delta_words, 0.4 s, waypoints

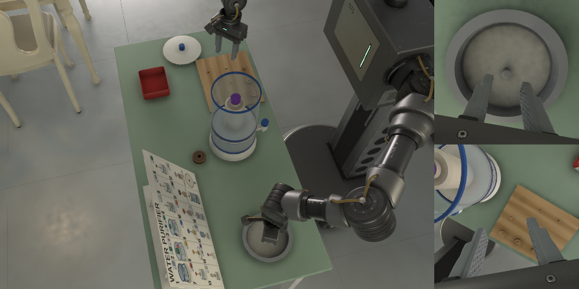R 30 1026 927, -7 99 -15, -83 2 55, 50. L 169 1300 394, 0 100 0, 23 0 97, 34. Camera 2077, 0 87 49, 100 0 0

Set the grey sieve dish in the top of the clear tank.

R left 76 down 75 away 127 tipaway 6 cw 11 tipright 4 L left 1
